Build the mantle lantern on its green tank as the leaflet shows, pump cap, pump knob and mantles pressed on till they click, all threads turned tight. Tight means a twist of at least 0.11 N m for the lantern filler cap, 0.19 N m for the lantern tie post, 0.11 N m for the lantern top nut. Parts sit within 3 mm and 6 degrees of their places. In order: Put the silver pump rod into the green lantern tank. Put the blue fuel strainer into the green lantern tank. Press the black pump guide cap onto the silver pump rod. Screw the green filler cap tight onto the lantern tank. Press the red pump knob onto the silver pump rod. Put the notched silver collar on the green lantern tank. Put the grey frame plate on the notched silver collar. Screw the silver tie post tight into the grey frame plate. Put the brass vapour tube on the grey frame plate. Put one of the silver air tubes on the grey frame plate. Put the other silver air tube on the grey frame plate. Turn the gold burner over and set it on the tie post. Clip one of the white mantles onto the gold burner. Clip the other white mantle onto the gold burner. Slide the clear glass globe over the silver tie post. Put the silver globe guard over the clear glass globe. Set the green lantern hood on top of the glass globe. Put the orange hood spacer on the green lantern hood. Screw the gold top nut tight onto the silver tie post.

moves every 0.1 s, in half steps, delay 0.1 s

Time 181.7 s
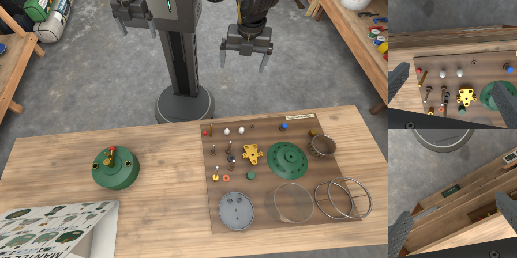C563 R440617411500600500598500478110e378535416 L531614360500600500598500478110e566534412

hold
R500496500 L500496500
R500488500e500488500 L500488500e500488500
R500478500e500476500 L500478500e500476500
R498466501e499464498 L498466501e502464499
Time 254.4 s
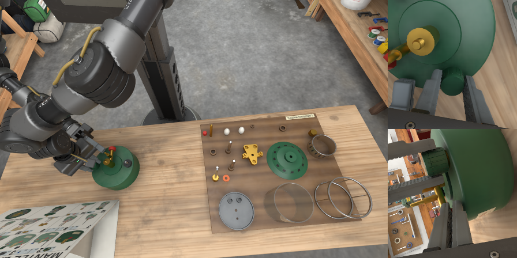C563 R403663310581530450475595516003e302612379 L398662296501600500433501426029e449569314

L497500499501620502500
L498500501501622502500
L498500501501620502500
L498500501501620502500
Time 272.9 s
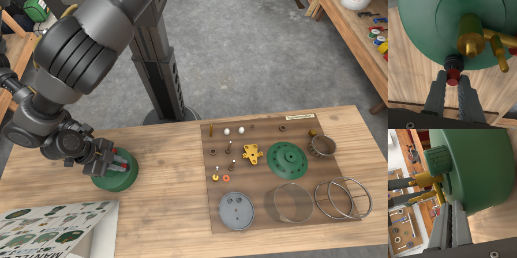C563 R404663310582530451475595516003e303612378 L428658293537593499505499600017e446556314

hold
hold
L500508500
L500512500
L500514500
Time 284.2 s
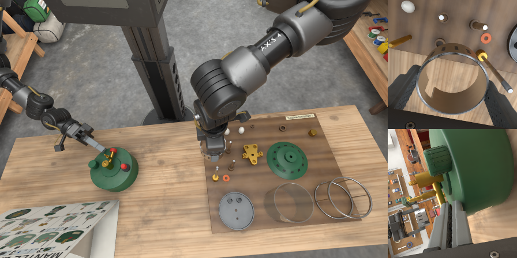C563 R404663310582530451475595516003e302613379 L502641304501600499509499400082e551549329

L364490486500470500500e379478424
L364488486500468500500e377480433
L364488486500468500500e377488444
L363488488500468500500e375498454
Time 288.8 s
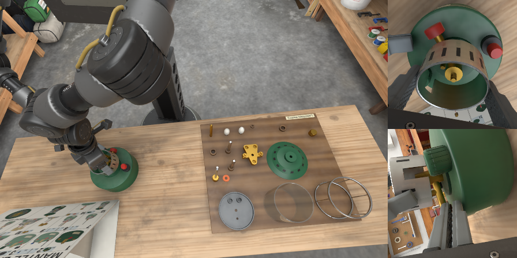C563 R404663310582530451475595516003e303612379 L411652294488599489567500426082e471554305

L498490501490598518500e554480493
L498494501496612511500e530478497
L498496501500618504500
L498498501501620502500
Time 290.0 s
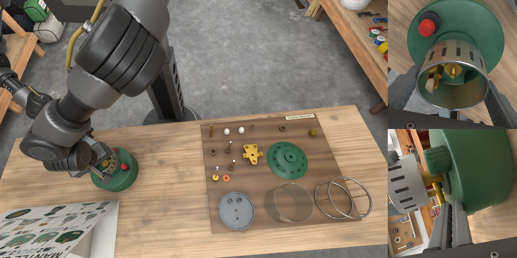C563 R404663310582530451475595516003e303612379 L411650296482596522421499438082e470548306

hold
L501506497498498501500
L502514499498496501500
L500516500
L499516498
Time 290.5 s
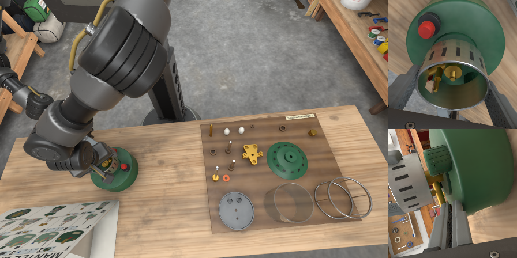C563 R404663310582530451475595516003e303612379 L411652296482596521422499437082e471549305

L499518498
L500522500
L500522500
L499520498
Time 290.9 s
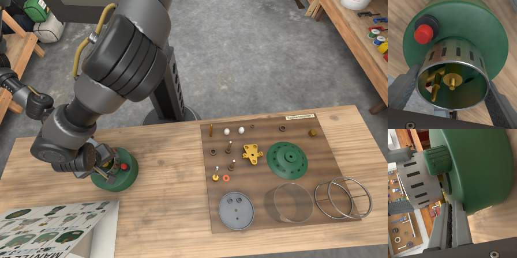C563 R404663310582530451475595516003e303612379 L411656296482596521422499437082e470552306

L499516498
L500512500
L499510498
L499508498
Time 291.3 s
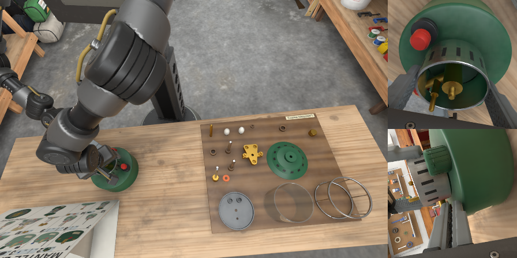C563 R404663310582530451475595516003e303612379 L411659296481596521422499437082e469554306

hold
hold
L500504500500500500511
hold
hold
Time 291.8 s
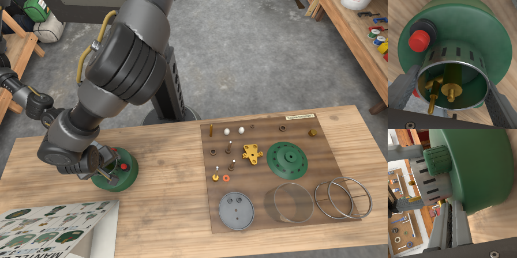C563 R404663310582530451475595516003e303612379 L411659296481596521422499437083e469555306

L499500498
L499486498
L499462498
L515444493501492497500
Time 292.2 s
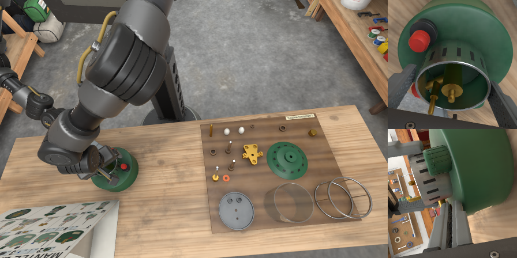C563 R404663310582530451475595516003e303612379 L411659296481596521422499437093e469555306

L539436489504476494500
L571452478505456487500
L607486469505436482500
L627514466506422480500e598504497
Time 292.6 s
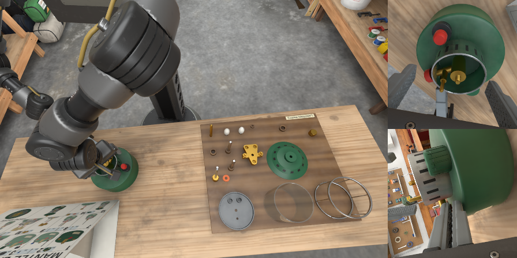C563 R404663310582530451475596516003e303612379 L418648294482596519433503426093e478546305

L635524464508416479500
L633524463506416480500
L633524463506416480500
L633526463504416480500
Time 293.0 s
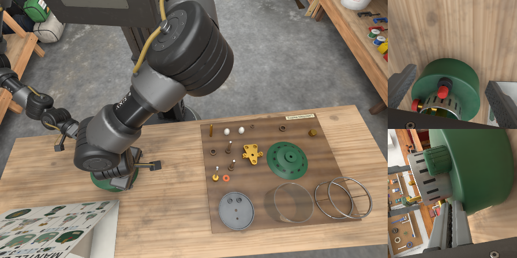C563 R404663310582530451475595516003e302613379 L444651287486598515484513402093e498549305

L630524462502416481500e576516516
L635524462501414482500e575516520
L632522461500416485500e573518524
L633524463498416486500e569522526
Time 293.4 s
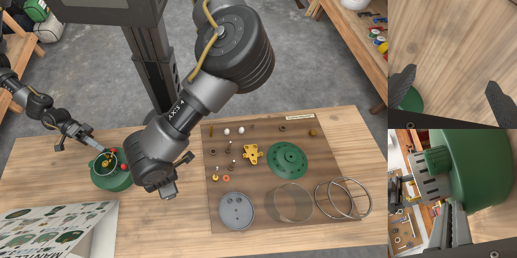C563 R404663310582530451475595516003e302613379 L471656279491599510544513411093e515552308

L631524464499416487500e559524523
L629524465497416488500e553522524
L627522466497418488500e544524524
L617520466496426491500e533522518
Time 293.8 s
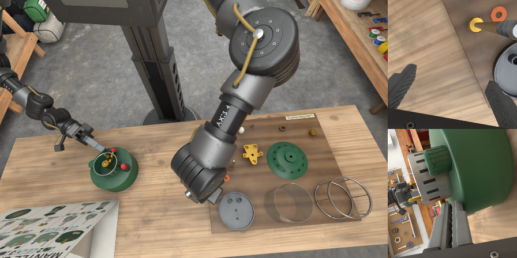C563 R404663310582530451475595516003e303613379 L498660272495600505587507452093e527557313

L599518472497436493500
L580514477495448494500
L560510481496460495500
L541508488497474497500
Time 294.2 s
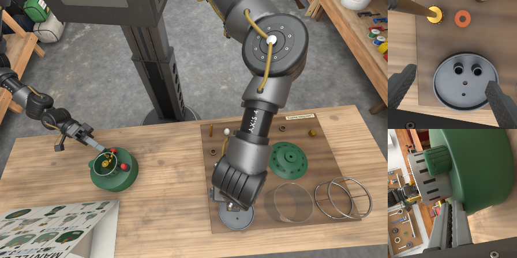C563 R404663310582530451475595516003e303612379 L519664267499600501600501496093e532562316

L519504493499488498500
hold
hold
hold
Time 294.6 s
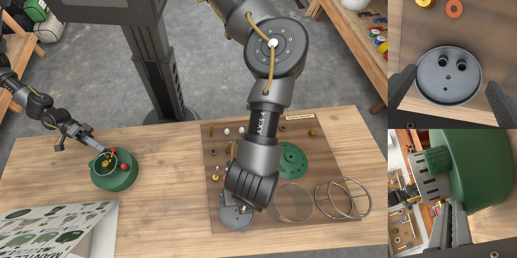C563 R404663310582530451475595516003e303612379 L525665265500600500600500508093e533563317

L498520496500500500465
L498542496
L497554499500502500500
L497552497
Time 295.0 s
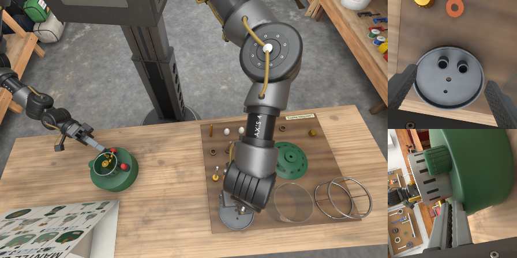C563 R404663310582530451475595516003e303612379 L525669265500600500600500508083e531566316

L499542498
L499532498
L500516500
hold
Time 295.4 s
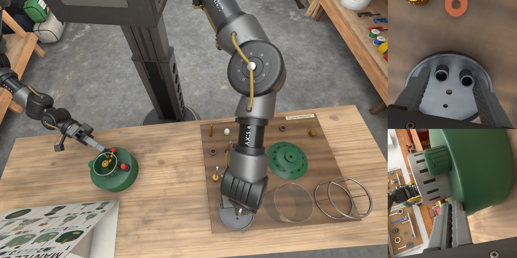C563 R404663310582530451475595516003e303612379 L524677265500600500600500508058e527573316

hold
L499500498500500500460
L499500498500500500460
L499502498500500500460
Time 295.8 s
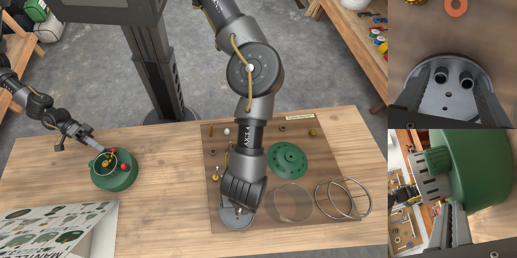C563 R404663310582530451475595516003e303612379 L524678265500600500600500507055e527573316

L499502498500500500490
L499500498500500500490
L499488498500500500490
L499474498
L499450498
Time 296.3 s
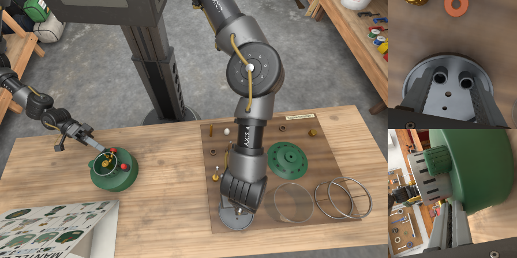C563 R404663310582530451475595516003e303612379 L524677265500600500600500507049e527573316

L496430502500502500500e532442503
L479408503500516500500e534428502
L459402508500534500500e527424501
L427418514500560500500e506430495
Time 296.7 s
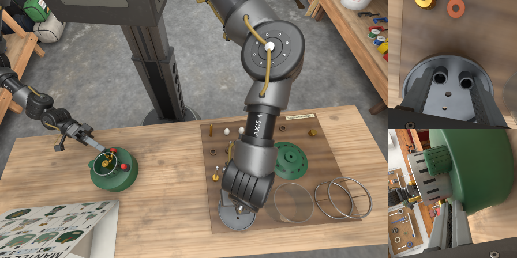C563 R404663310582530451475595516003e303612379 L523664265500600500600500503049e533562317

L399442520502584499500e482448484
L385466522502596499500e464464479
L380476522501600502500e456470476
Re501498497 L380480522501600502500e444470473
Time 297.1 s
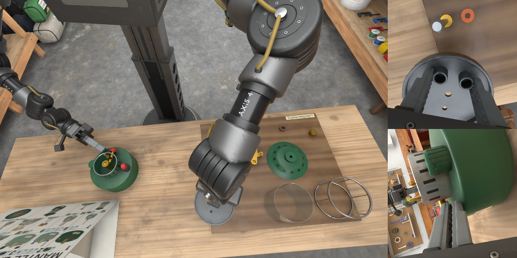C563 R404663310582530451475595516003e303613379 L505651269501600499588499453049e531551315

L381484524500600500500e435472473
L381484524500598500500e428474473
L382480521500598500500e423476476
L383482523500598500500e417474479
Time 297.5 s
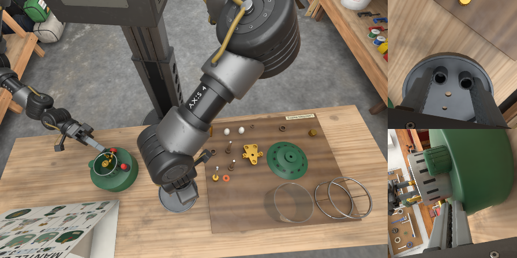C563 R404663310582530451475595516003e302612379 L481648274500600499536499407049e519545309

L381484524501600502500e408474481
L383482523501598502500
L383482523500598500500
L383482523500598500500
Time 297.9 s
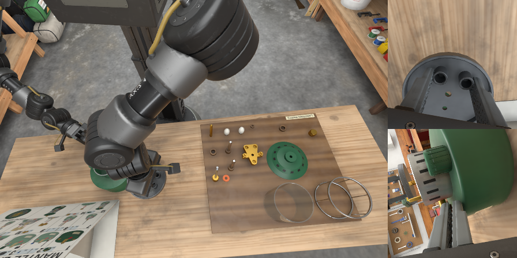C563 R404663310582530451475595516003e303612379 L457644279500600500467500405049e501540305

L383482523500596500500e405488500
L383482523501596502500e403490505
L387484523501594502500
L398484518501586502500
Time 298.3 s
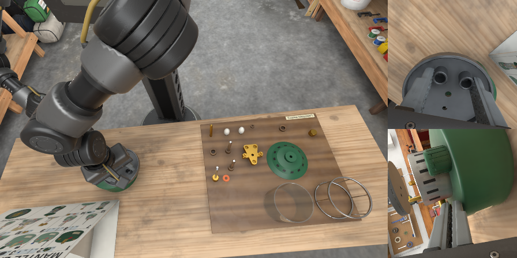C563 R404663310582530451475595516003e303612379 L433641284500600500415500447049e480537305

L413490516498574501500
L431506512498558501500
L450522510500544500500e453528508
L471532504501526502500
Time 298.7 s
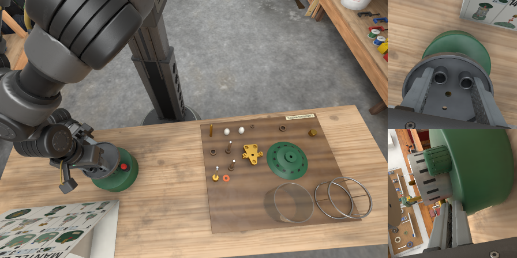C563 R404663310582530451475596516003e303612379 L415639287500600499400500498049e463535308

L487532501
L497520499500502500500
hold
L500500500
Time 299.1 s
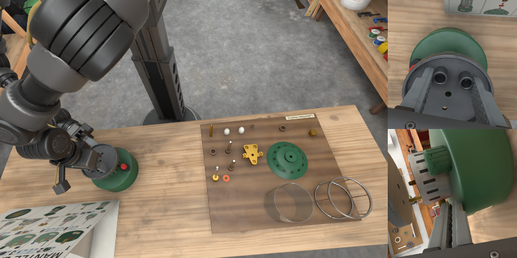C563 R404663310582530451475595516003e303612379 L411645288499600500401499510049e460541308

hold
hold
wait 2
L502500499
hold
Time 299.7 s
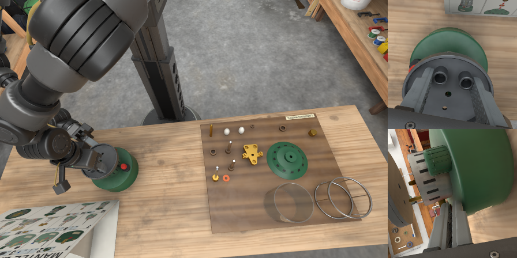C563 R404663310582530451475595516003e303612379 L411645288500600499401500510049e459541309

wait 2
L500502500502502499500
L500506500
L500508500500502500500
L500508500
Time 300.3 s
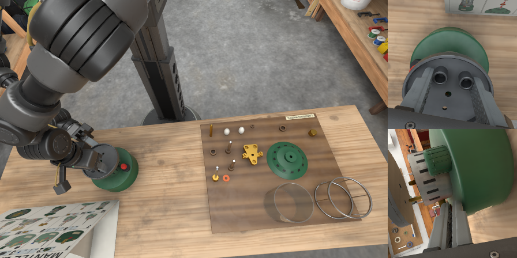C563 R404663310582530451475595516003e303612379 L411645288500600500401500511049e459542309

L499508498
L499510498
L499516498
L500520500e500522500
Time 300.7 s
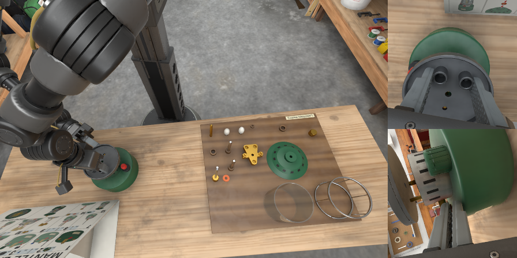C563 R404663310582530451475595516003e303612379 L411647288500600500401500511049e459543309

L500522500e502526499
L500520500e503524497
Le503516497
hold
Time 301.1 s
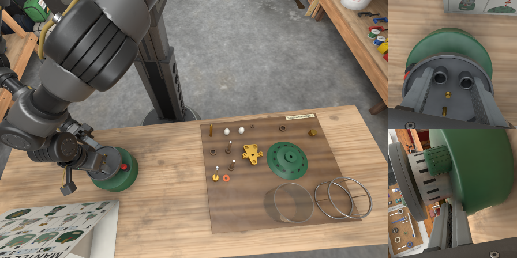C563 R404663310582530451475595516003e303612379 L411651288500600500401500511049e459547308

L499502498
hold
hold
L500502500500500500510
L499502498500500500509
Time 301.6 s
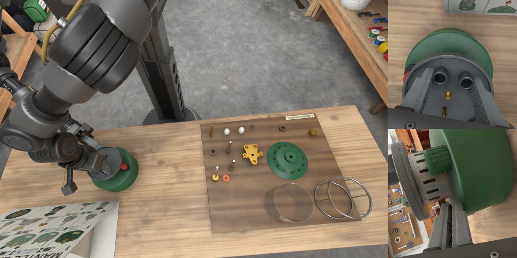C563 R404663310582530451475595516003e303612379 L411652288500600499401500511049e459549308

hold
hold
L502490499
L502468499
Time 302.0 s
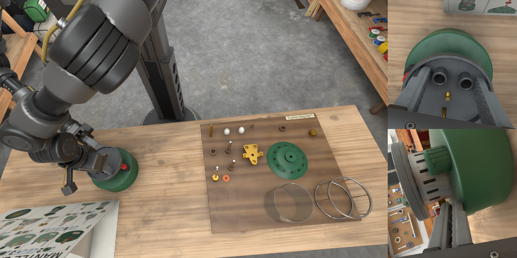C563 R404663310582530451475595516003e303612379 L411652288500600499401500511058e459549308

L519454498500486500500
L551456496502462499500
L588468495502436499500
L612478495500418500500
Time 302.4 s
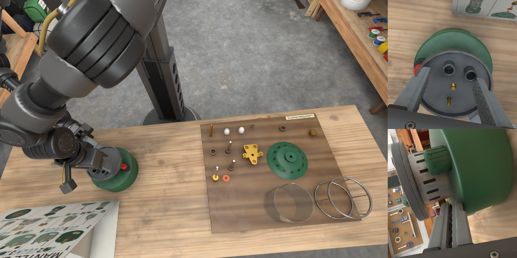C563 R404663310582530451475596516003e303612379 L415645288500600499400500500058e465543307

L624486496500408500500e625492489
L628488496500406500500
L625486495502406499500
L625486495502404499500
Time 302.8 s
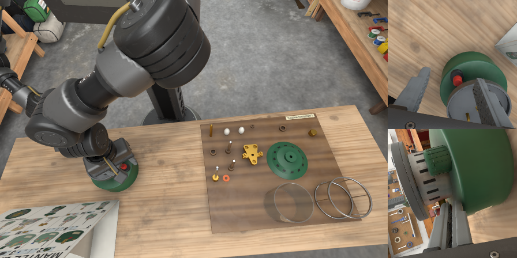C563 R404663310582530451475595516003e303612379 L439641287500600499418499443058e490542304

L625486495502406499500
L625488495500406500500
L625488495500406500500e609496536
L624488496502406499500
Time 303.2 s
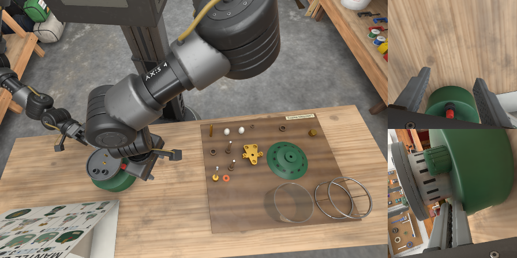C563 R404663310582530451475595516003e303612379 L465638287500600499472499404058e516543309

L621486495502408499500
L619488496502410499500
L608488496500420500500
L593490497499432498500
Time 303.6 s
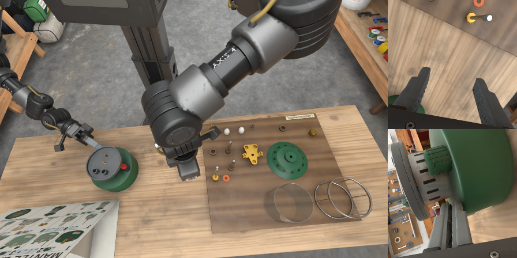C563 R404663310582530451475595516003e302612379 L490635286500600500536500407058e536542318

L573492497501444497500e545496532
L556494496502456499500e531494523
L536496497500472500500
L516500497500488500500
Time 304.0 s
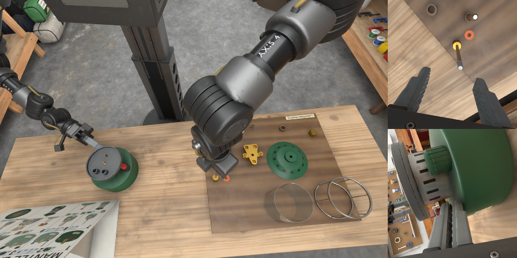C563 R404663310582530451475595516003e303612379 L506633286500600500570500429058e547542325

hold
hold
hold
hold
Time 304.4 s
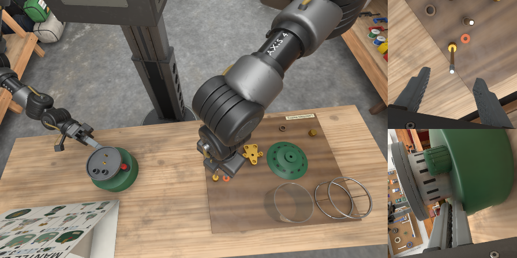C563 R404663310582530451475595516003e303612379 L508633285500600500574500433058e548542326

L500500500
L500512500499500498463
L500536500
L498554501
L497562499
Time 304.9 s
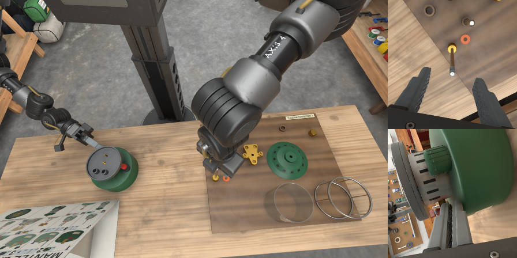C563 R404663310582530451475595516003e303612379 L508636286501600499574499433050e547544326

L499556498
L499544498
L499528498
hold
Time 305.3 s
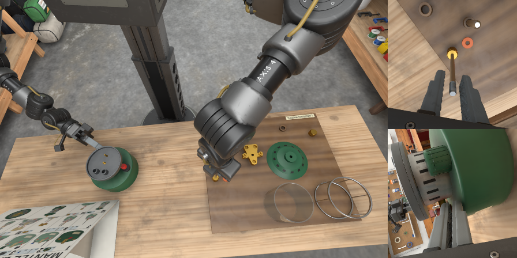C563 R404663310582530451475595516003e303612379 L508647286501600500574499433021e546550324

hold
hold
hold
L500500500500500500479
hold
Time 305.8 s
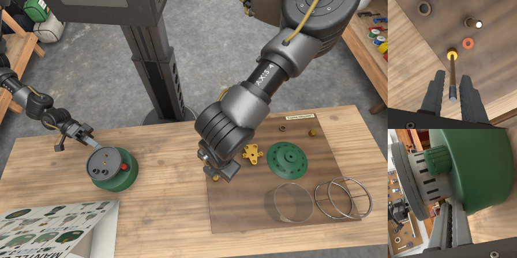C563 R404663310582530451475595516003e303612379 L508649286501600500574499433021e546551324

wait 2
L499502498
hold
L499498498
L499480498
